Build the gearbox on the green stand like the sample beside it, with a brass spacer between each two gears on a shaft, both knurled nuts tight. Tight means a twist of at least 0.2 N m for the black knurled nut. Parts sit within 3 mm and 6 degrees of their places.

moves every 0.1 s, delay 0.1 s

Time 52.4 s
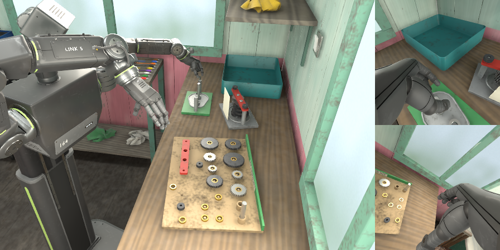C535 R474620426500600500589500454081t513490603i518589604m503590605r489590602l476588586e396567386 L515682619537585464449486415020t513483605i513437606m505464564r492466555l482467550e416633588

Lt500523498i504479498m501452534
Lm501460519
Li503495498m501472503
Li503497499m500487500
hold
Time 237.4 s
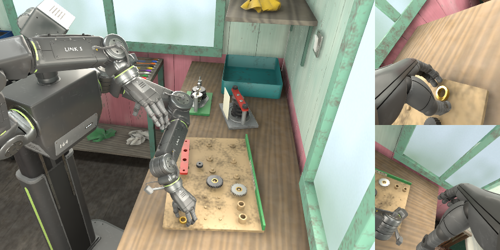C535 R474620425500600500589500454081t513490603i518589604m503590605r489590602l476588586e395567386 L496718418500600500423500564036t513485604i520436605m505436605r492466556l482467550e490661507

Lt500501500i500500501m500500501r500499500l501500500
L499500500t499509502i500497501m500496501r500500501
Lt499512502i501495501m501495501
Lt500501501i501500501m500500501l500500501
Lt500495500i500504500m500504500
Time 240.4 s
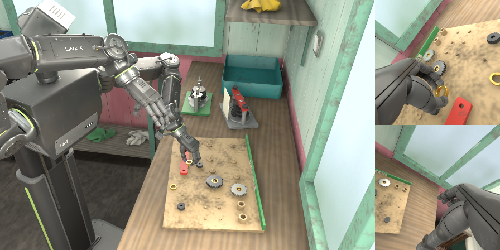C535 R474620426500600500589500454081t513490603i518589604m503590605r489590602l476588586e396566386 L501703477500600499414501550019t512475604i520444605m505444605r491464547l482465542e476644561

L504489572501493501500
L505488572501493500500t501484495m500508497
L505488571500494500500t501486496i498508498
L505488571500494500500t501487496i499507498m500507498e440474528
L504489571501494500500t501488497i499506499m500506498
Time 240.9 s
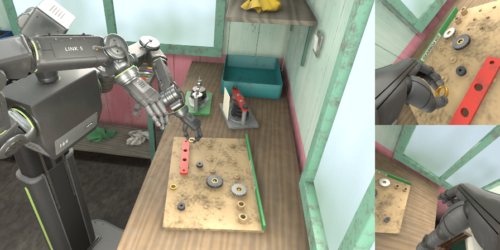C535 R474620426500600500589500454081t513490603i518589604m503590605r489590602l476588586e396567386 L504699506500600500410500543019t512476604i520445605m505444605r491464547l482465542e454632580

L504489572501494500500t501489497i499505498
L505488572501494500500t501490497m500505498
L505488572500494500500t501491497
L505488571500493500500t502490497i499505499e463476503
L505488571500493499500t502486496i499506499m499506498e469478500
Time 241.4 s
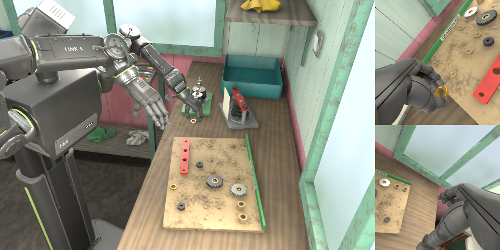C535 R474620426500600500589500454081t513490603i518589604m503590605r489590602l476588586e396567386 L506695535499600500406500535019t512476604i520445605m506444605r491464547l482465542e432621586

L505488572501493499500t502482495i499508498m499508497e474482499
L505488572501494499500t502483495e478488499
L505487572501494500500t501485495
L505487571500494500500t501486496
L505489572500494500500t501487496i499507498m500507497
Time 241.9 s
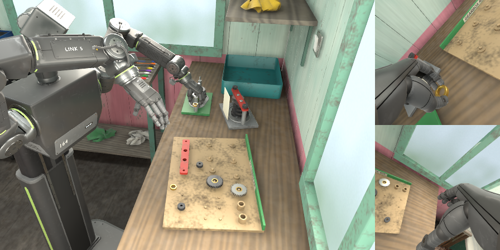C535 R474620426500600500589500454081t513490603i518589604m503590605r489590602l476588586e396567386 L508690564500600500403500526018t513475604i520444605m505444605r491464547l482465542e421615586

L504491571500494500500t501488497m500506498
L504493571500494499500i499506498
L504496570501494499500t501489496
L504499564501495500500t501489497i499505499
L503502555501496500500m500505498
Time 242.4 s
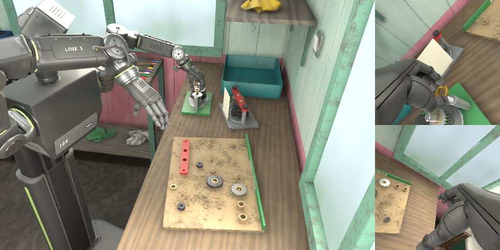C535 R474620426500600500589500454081t513490603i518589604m503590605r489590602l476588586e396567386 L511687593500600499402500518019t513476604i521445605m505444605r491464547l482465542e418621588

L502505541501497500500t501486496i498507499m500506498
L501507527i498507498
L500507514501498500500t501487496
Lt501488496
Li499506498
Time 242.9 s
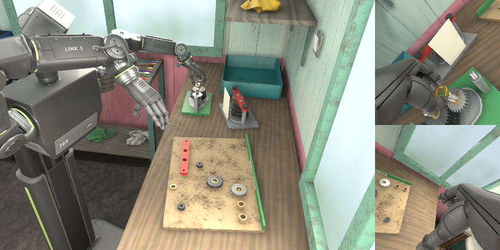C535 R474620426500600500589500454081t513490603i518589604m503590605r489590602l476588586e396567386 L512690608500600500401500514019t513476604i520444605m505444605r491464547l482465542e422627588

hold
Lt501486496i499507498m500507498
Lt501485495i499508498m500507497
Lt501484495m500508497
hold
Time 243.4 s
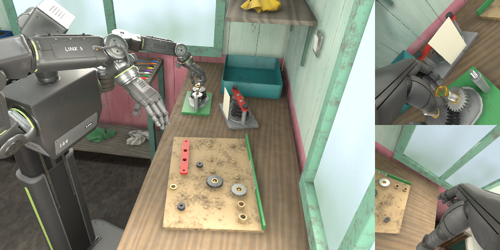C535 R474620426500600500589500454081t513490603i518589604m503590605r489590602l476588586e396567386 L512690608500600500401500514019t513475604i520444605m505444605r491464547l482465542e422627588

hold
L498498499t500485495
hold
hold
hold
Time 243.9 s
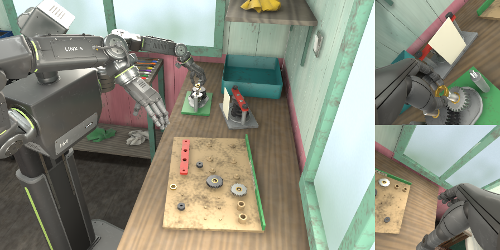C535 R474620426500600500589500454081t513490603i518589604m503590605r489590602l476588586e396567386 L512690608500600500401500514019t512475604i520445605m505444605r491464547l482465542e422627588

L499500499
L499501498
L499503498
L499504498
L498506499
L498506499
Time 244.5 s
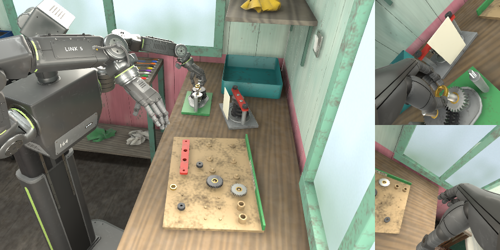C535 R474620426500600500589500454081t513490603i518589604m503590605r489590602l476588586e396567386 L512691607500600500401500514019t512475604i520445605m505444605r491464547l482465542e422627588

L498506500t502486496i499507498m500507497
L499506500
L499505500
hold
Lt501485495i499508498
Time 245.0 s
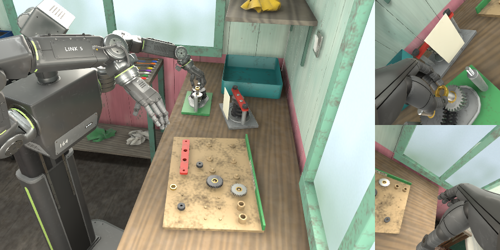C535 R474620426500600500589500454081t513490603i518589604m503590605r489590602l476588586e396567386 L512694607500600500401500514019t512476604i520445605m505444605r491464547l482465542e423628588

hold
hold
L498507499
L499515499
L499519499
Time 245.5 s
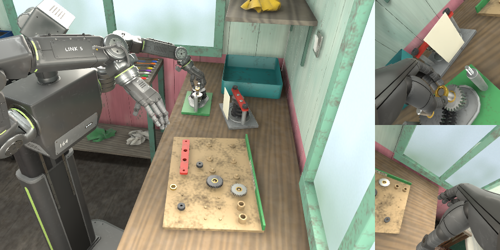C535 R474620426500600500589500454081t513490603i518589604m503590605r489590602l476588586e396567386 L512695607500600500401500514019t512475604i520445605m505444605r491464547l482465542e423628588

L499518500
hold
L498505499
hold
hold
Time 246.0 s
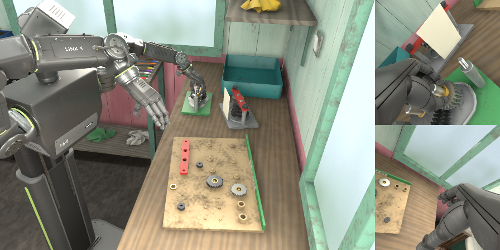C535 R474620426500600500589500454081t513490603i518589604m503590605r489590602l476588586e396567386 L512701607500600500401500514019t512475604i520445605m505444605r491464547l482465542e424631588

hold
L499498500t501489497i499506498m500505498
Lt500496499i500502499m500502499
L499497500t500501500i500499500m500499500
L499495499t500501500i500499500m500499500
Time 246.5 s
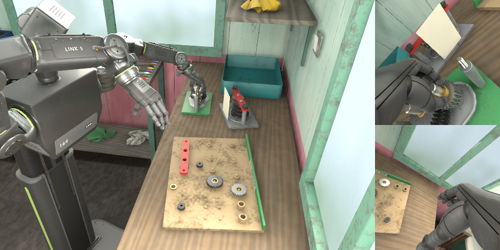C535 R474620426500600500589500454081t513490603i518589604m503590605r489590602l476588586e396567386 L512701607500600500401500514020t512476604i520444605m505444605r491464547l482465542e424631588

L499486499t500502500i500498500m500498500
L498477499t500502500i500497500m500498500
L498469496500501500500t500506500i500494500m500495500r500501501l500500501
L497466490500503500500t500509500i500492500m500492500l501502502
L495471479500505500500t501508500i500493500r500502505l500501503
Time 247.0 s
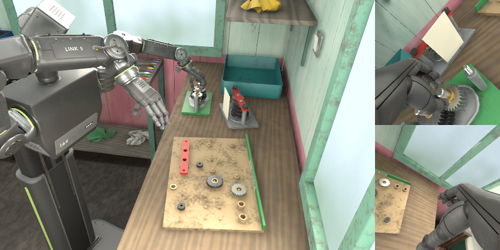C535 R474620426500600500589500454081t513490603i518589604m503590605r489590602l476588586e396567386 L512694607500600500401500514030t512481604i520439605m505439605r492464547l482465543e423629588

L493480466500507500500r500501503l501502504
L490489451499510500500m501499500r500502504l500501505
L488495440500512500500r500501504
L487500432499514500500
L487503428499515500500r500499503
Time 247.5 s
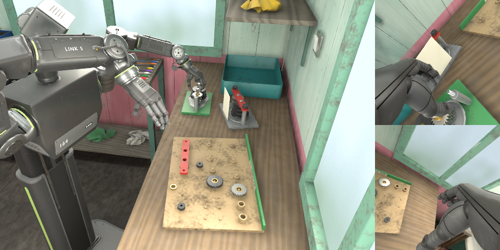C535 R474620426500600500589500454081t513490603i518589604m503590605r489590602l476588586e396567386 L509688591500600501403500526041t513487604i520433605m506434605r492467553l482468549e417623588

L486507426499515500500r500500501l501500501
L486509426499515500500r500500501
L486511426499516500500
L486511426499516500500
L486512426499515500500
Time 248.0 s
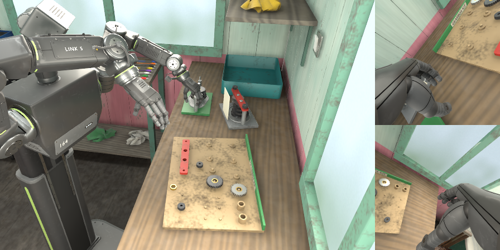C535 R474620426500600500589500454081t513490603i518589604m503590605r489590602l476588586e396567386 L504691562500600501411500545042t513488604i520433605m506434605r492467555l482468550e417618587

L485512426499515500500
L486512425499515500500e528505500
L485512425499515500500
L486511426499515500500
L486511427500515500500
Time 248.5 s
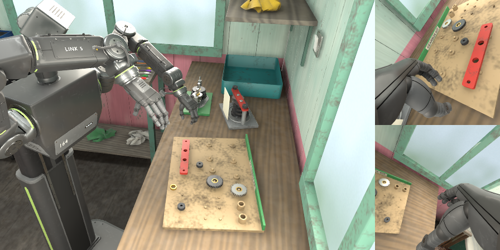C535 R474620426500600500589500454081t513490603i518589604m503590605r489590602l476588586e396567386 L499696532500600500422500563042t513488604i520433605m506434605r492467555l482468550e427618587

L486511427500515500500
L486511427500515500500
L486511427499515500500
L486511427499515500500
L486511427499515499500
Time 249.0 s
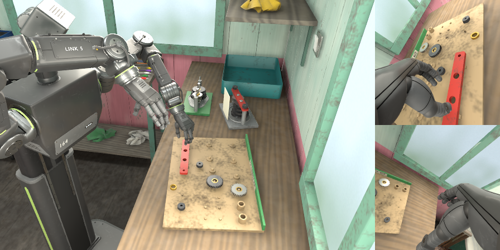C535 R474620426500600500589500454081t513490603i518589604m503590605r489590602l476588586e396567386 L494701503499600501437499578042t513488604i520433605m506434605r492467555l482468550e446628583

L486511427499515499500
L486511427499515499500
L486511428500515500500e555532449
L486510432500514500500
L488509439500512500500
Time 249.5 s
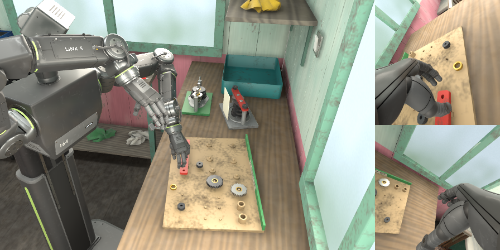C535 R474620426500600500589500454081t513490603i518589604m503590605r489590602l476588586e396566386 L489706473500600500455500589042t513488604i520433605m506434605r492467555l482468550e469641568

L490507451499510500500
L492505463499507500500
L494502478
L497501489500502499500
L498500496
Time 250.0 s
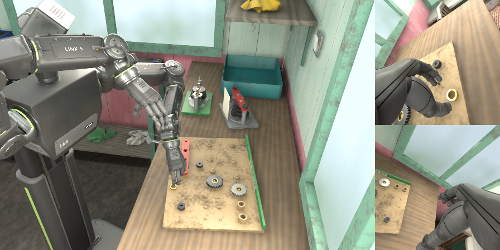C535 R474620426500600500589500454081t513490603i518589604m503590605r489590602l476588586e396566386 L486709457500600500465500594042t513488604i520433605m506434605r492467555l482468550e481649552

hold
hold
L498506500t500497500i500503500m500502500
L498512499t500496500i499502500
L498519499t501485498i499507499m499507499r500499498l500499499
L499522499t500499500i500501500m500501500r500499500l500499500
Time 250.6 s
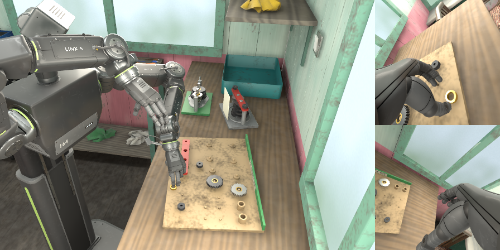C535 R474620426500600500589500454081t513490603i518589604m503590605r489590602l476588586e396566386 L486710456500600500466500594038t513486604i520435605m506435605r492467555l482468550e482650551

L499521499t500490498i500506499m500505499r500500499l500500499
L498517499t499506501i500499501m500498501r500500501l500500501
hold
Lr500500501l500500501
L499501500
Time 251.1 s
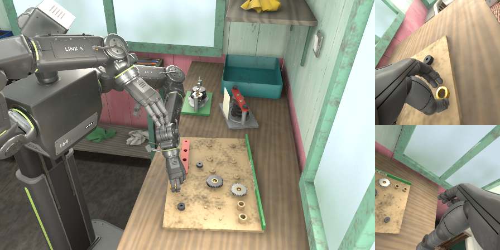C535 R474620426500600500589500454081t513490603i518589604m503590605r489590602l476588586e396567386 L486718456500600500466500594031t512481604i520438605m505438605r492466555l482467550e481654550

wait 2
Li501499499
Lt500497500i501504500m500503500
Lt500495500i500505500m500505500
Lm500505500
Lt500496500i500506500m500505500
